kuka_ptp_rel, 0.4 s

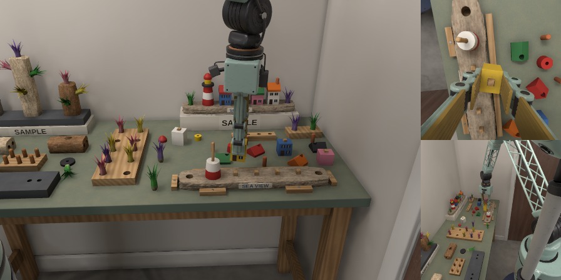R joints 8 40 113 3 27 -130, 728 -86 105, 0 2 -100, 87 49 1, 35. Torso joints 144. Base. Camera 55 -567 544, 67 58 -46, 66 -76 -1

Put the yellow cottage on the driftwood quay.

PTP_REL {A1 4.28, A2 0.95, A3 -1.47, A4 0.34, A5 0.51, A6 -16.13}
GRIP(24.8)
